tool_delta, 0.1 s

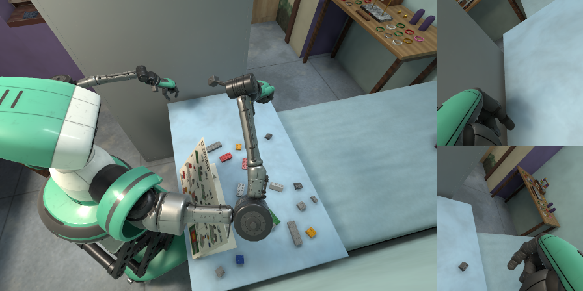R 118 536 496, 17 98 2, 48 -10 87, 27, tips 15 18 124, 15 76 125, 6 43 74, -10 40 66, -22 39 59. L -284 829 847, 0 100 0, -87 0 -50, 14, tips 15 -27 124, 15 -67 125, 7 -43 74, -10 -40 66, -21 -39 60. Base. Camera 1697, -2 85 53, 100 3 0

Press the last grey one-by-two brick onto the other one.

R458493548503498508501t500500500i499500500m500500500r500500499l500499500 L500500499500500500499t500500500i500500500m500500500r500500499l500500500 B500500500
